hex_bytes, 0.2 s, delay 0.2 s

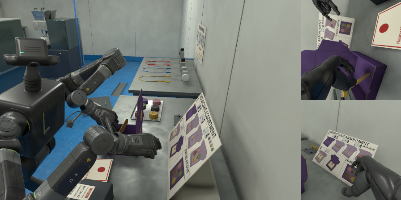R -1 484 614, 23 85 47, 94 -31 11, 48, tips 15 4 125, 15 90 126, 6 44 74, -10 41 66, -21 39 60. L -172 551 854, 23 83 51, -89 -3 45, 18, tips 15 -30 125, 24 -64 126, 6 -63 126, -10 -40 66, -21 -39 59. Base. Camera 656, 1 42 91, 100 -2 0

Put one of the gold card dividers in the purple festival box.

8028058058008008007FF8008008008008008008008008008008008008008008008217F58868077E47F4D06800800800800800800800800800800800800800800800800800800
